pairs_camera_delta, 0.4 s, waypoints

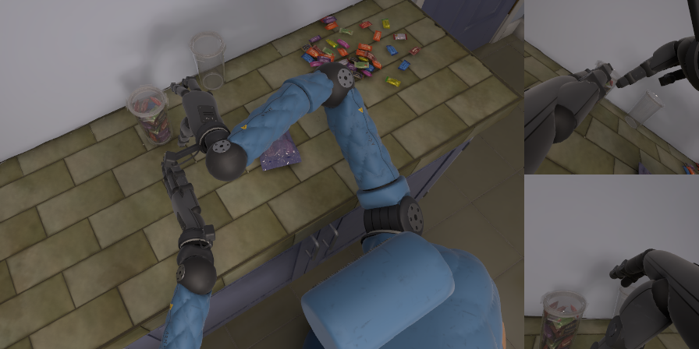R -172 -129 853, -48 0 88, -3 -100 -2, 96, tips 17 -13 122, 29 106 123, 6 107 124, -13 40 67. L -113 8 858, 49 -62 62, 86 45 -23, 28, tips 58 -103 74, 33 -143 97, 6 -153 101, -22 -144 97. Camera 1669, 0 -47 -88

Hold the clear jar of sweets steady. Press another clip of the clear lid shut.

R: position x=+0 y=-2 z=+0 thumb thumb_x=+1 thumb_y=+0 thumb_z=+0 index index_x=+0 index_y=-1 index_z=+0 middle middle_x=+0 middle_y=-1 middle_z=+1 ring ring_x=+0 ring_y=+0 ring_z=+0 | L: position x=-2 y=-1 z=+1 grip=+1 thumb thumb_x=+0 thumb_y=+0 thumb_z=+0 index index_x=+0 index_y=+0 index_z=+0 middle middle_x=+0 middle_y=+0 middle_z=+0 ring ring_x=+0 ring_y=+1 ring_z=+1
